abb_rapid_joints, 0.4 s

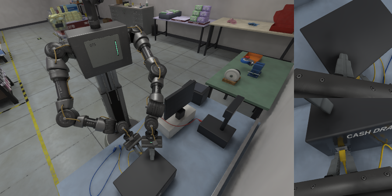R joints 42 18 -82 78 -1 -49 -106, 611 -62 52, 70 18 -70, 24 -97 0, 16. L joints 68 -4 -89 39 -43 -17 -93, 696 -31 125, 41 -28 -87, -56 -83 0, 0. Torso joints 893. Base. Camera 986 -193 871, -65 36 -67, 52 85 -6
T_ROB_R: MoveAbsJ [41.8,18.0,-82.3,77.8,-1.0,-49.4,-106.1], vmax, fine, tool0;
T_ROB_R: g_MoveTo 15.6;
T_ROB_L: MoveAbsJ [67.8,-4.1,-88.5,39.0,-43.2,-17.1,-92.7], vmax, fine, tool0;
T_ROB_L: g_MoveTo 0.0;
Set_torso [892.8];
Set_base [0.0,0.0,0.0];

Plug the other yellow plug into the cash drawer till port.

T_ROB_R: MoveAbsJ [42.3,16.8,-80.7,75.0,-3.7,-48.1,-105.4], vmax, fine, tool0;
T_ROB_R: g_MoveTo 0.0;
T_ROB_L: MoveAbsJ [67.1,-6.4,-89.2,33.1,-42.4,-14.2,-94.9], vmax, fine, tool0;
Set_torso [892.0];
